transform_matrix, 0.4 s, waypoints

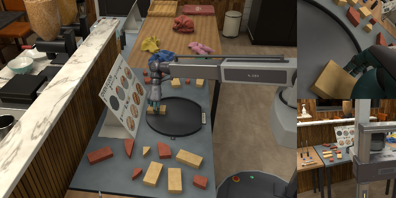R 701 -27 827, 0 0 -100, -22 98 0, 49, tips 15 13 123, 24 77 123, 6 77 123, -8 29 64, -17 31 56. Base. Camera 311 1068 1745, 30 -75 -59, -93 -36 -2
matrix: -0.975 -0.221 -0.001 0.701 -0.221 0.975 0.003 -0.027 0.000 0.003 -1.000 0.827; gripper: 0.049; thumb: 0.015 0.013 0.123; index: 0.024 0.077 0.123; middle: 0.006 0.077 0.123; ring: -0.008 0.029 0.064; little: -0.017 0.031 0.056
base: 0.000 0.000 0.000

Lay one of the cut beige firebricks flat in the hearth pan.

matrix: -0.975 -0.221 0.000 0.702 -0.221 0.975 0.003 -0.027 -0.001 0.003 -1.000 0.826; gripper: 0.052; thumb: 0.015 0.011 0.123; index: 0.024 0.079 0.123; middle: 0.006 0.079 0.123; ring: -0.008 0.030 0.064; little: -0.017 0.031 0.057
